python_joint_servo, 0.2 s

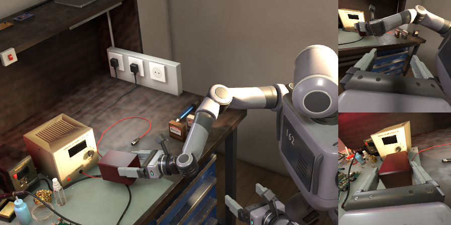R joints 104 -1 -116 64 -145 86 110, 678 -105 90, 84 -51 -19, -53 -85 -8, 85. L joints 18 58 -3 131 -63 50 -37, 370 150 110, 27 -95 -15, -96 -27 -5, 94. Torso joints 210. Camera 676 1004 1001, -11 -83 -55, -98 18 -8
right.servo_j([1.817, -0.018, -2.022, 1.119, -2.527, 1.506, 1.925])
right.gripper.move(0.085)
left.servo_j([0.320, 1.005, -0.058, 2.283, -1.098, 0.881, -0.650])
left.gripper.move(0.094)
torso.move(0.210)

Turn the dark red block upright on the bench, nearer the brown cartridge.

right.servo_j([1.865, 0.042, -2.021, 1.290, -2.518, 1.554, 1.906])
right.gripper.move(0.060)
left.servo_j([0.317, 1.006, -0.057, 2.285, -1.099, 0.880, -0.650])
